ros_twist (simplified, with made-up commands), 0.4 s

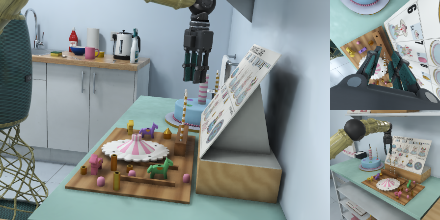R 898 -320 1080, 0 0 -100, 71 -70 0, 30. Base. Camera 851 -1409 1244, -4 97 -25, 100 6 8

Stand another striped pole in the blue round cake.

twist: {linear: {x: -0.035, y: -0.073, z: -0.006}, angular: {x: 0.01, y: -0.01, z: 0.17}}
gripper: {position: 0.030}
cmd_vel: {linear: {x: 0.000, y: 0.000}, angular: {z: 0.000}}
